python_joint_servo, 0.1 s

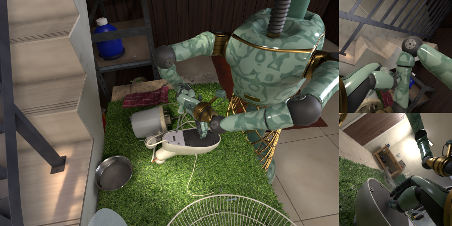R joints 104 18 -13 132 -71 83 -36, 286 -112 101, 37 35 -86, 37 79 48, 6, tips 12 31 103, 18 50 105, 4 50 105. L joints 96 -3 57 83 59 -41 -62, 261 -199 287, -81 -59 -6, -58 81 -11, 0, tips 30 -57 88, 15 -31 53, 5 -31 50. Torso joints 471. Camera 730 144 740, -52 -48 -71, -60 79 -10
right.servo_j([1.808, 0.311, -0.222, 2.309, -1.242, 1.447, -0.635])
right.gripper.move(0.006)
right.move_thumb(0.012, 0.031, 0.103)
right.move_index(0.018, 0.050, 0.105)
right.move_middle(0.004, 0.050, 0.105)
left.servo_j([1.676, -0.045, 0.997, 1.450, 1.023, -0.721, -1.080])
left.gripper.move(0.000)
left.move_thumb(0.030, -0.057, 0.088)
left.move_index(0.015, -0.031, 0.053)
left.move_middle(0.005, -0.031, 0.050)
torso.move(0.471)

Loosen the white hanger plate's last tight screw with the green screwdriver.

right.servo_j([1.787, 0.312, -0.213, 2.285, -1.236, 1.440, -0.629])
right.gripper.move(0.029)
right.move_thumb(0.013, 0.009, 0.107)
right.move_index(0.018, 0.049, 0.105)
left.servo_j([1.539, 0.042, 1.140, 1.587, 1.208, -0.502, -1.364])
left.move_thumb(0.028, -0.061, 0.085)
left.move_index(0.016, -0.034, 0.049)
left.move_middle(0.005, -0.034, 0.047)
